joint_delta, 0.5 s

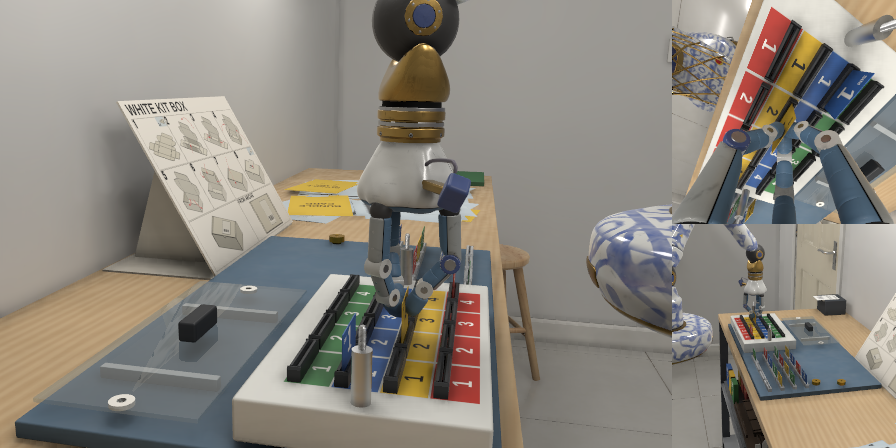R joints -48 33 -19 111 18 38 17, 424 238 100, 0 2 -100, 100 0 0, 0, tips 0 -8 146, 6 4 147, -6 4 146. Torso joints 521. Base. Camera 360 818 298, 21 -95 -21, -97 -22 2

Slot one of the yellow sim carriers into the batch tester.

R505510505500504490496501t500499500i499500500m501500500 B500500500
